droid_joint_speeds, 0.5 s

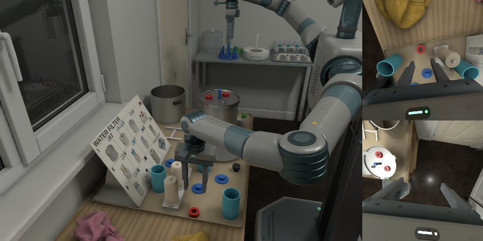R joints 130 66 -108 98 -71 106 -147, 525 -470 405, 0 0 -100, 0 -100 0, 128. L joints 78 70 -87 108 -96 83 -54, 529 452 102, 0 -1 -100, 100 -2 0, 54. Torso joints 703. Base. Camera 362 1202 790, 24 -84 -48, -97 -25 -3

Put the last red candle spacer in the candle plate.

[0.00, 0.00, 0.00, 0.00, 0.00, 0.00, 0.00, 0.00, -0.14, 0.02, -0.03, -0.11, -0.06, -0.16, -0.11, 0.58, 0.000, 0.000, 0.000, 0.000]
